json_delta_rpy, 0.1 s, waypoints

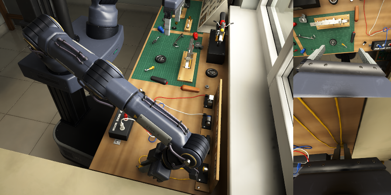R 536 -389 778, -61 -8 -79, 13 -99 0, 11. L 430 117 1007, 0 0 -100, 0 -100 0, 110. Base. Camera 686 -703 1486, -28 62 -73, 91 41 0

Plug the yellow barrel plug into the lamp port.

{"right": {"position": {"x": -13.0, "y": 12.0, "z": 44.6}, "rotation": {"roll": 5.4, "pitch": -15.1, "yaw": 3.1}, "grip": 0.00}, "left": {"position": {"x": 0.1, "y": -0.1, "z": 0.0}, "rotation": {"roll": 0.0, "pitch": -0.1, "yaw": 0.0}}, "base": {"forward": 0.5, "left": 0.1, "turn_left": 0.0}}
